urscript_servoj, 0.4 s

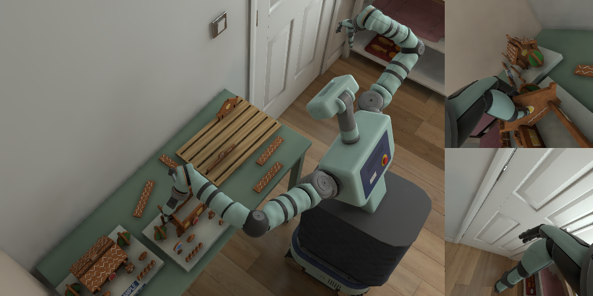R joints 111 122 -36 118 157 -142 112, 379 -410 295, 0 0 -100, 87 -50 0, 81, tips 13 -10 103, 18 89 104, 3 90 105. L joints 141 104 -116 87 108 -115 132, 532 597 127, 3 0 -100, -3 -100 0, 4, tips 13 -31 105, 18 -46 105, 3 -48 105. Torso joints 80. Base. Camera -87 1036 1647, 35 -43 -83, -81 -58 -4
servoj([1.9447, 2.1345, -0.6258, 2.0635, 2.7393, -2.4701, 1.9462]) # right
rq_move(0) # right
set_thumb([0.013, -0.010, 0.103]) # right
set_index([0.018, 0.089, 0.104]) # right
set_middle([0.003, 0.090, 0.105]) # right
servoj([2.4646, 1.8075, -2.0280, 1.5114, 1.8909, -2.0030, 2.3079]) # left
rq_move(243) # left
set_thumb([0.013, -0.031, 0.105]) # left
set_index([0.018, -0.046, 0.105]) # left
set_middle([0.003, -0.048, 0.105]) # left
set_torso([0.080])
set_base([0.000, 0.000, 0.0000])

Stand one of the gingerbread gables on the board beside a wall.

servoj([2.4517, 1.8142, -2.0307, 1.5273, 1.8739, -1.9814, 2.3248]) # left
rq_move(255) # left
set_thumb([0.014, -0.041, 0.102]) # left
set_index([0.017, -0.040, 0.103]) # left
set_middle([0.003, -0.044, 0.103]) # left
set_base([0.000, 0.000, -0.0001])
